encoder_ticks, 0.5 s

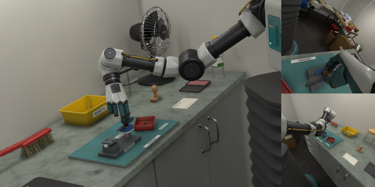R joints 50 18 58 52 -112 -87, 551 -293 106, 0 0 -100, -1 100 0, 7, tips 15 35 124, 23 58 124, 6 57 124, -10 40 63, -21 40 58. Torso joints 456. Base. Camera 708 1344 742, -13 -94 -31, -97 18 -14
2621,2257,2703,2634,777,1059,7,15,35,124,23,58,124,6,57,124,-10,40,63,-21,40,58,456,0,0,2048

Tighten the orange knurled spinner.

2392,2286,3074,2547,1018,1655,0,18,60,114,21,46,119,6,47,119,-10,41,59,-21,40,54,456,0,0,2048
